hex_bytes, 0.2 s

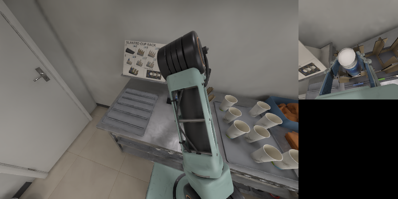R 294 472 664, 5 64 77, 92 26 -28, 61. Base. Head 17 47. Camera 1570, 0 73 68, 100 0 0

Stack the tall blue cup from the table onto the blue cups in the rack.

8278007D07FB80E7FEA24800800800800800
